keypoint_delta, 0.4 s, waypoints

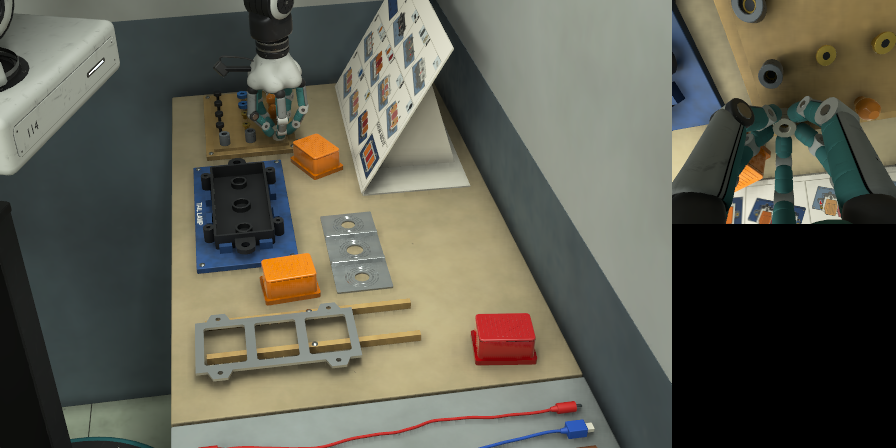R -133 859 1580, 0 100 0, 85 0 53, 21, tips 0 -18 147, 19 -6 147, 11 16 147, -11 15 147, -18 -6 147. Base. Camera 901, -2 57 82, 100 3 0

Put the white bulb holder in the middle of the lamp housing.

R495480479515500511485500493t500507496i491503495m495493495r506492494l509503494 B500500500
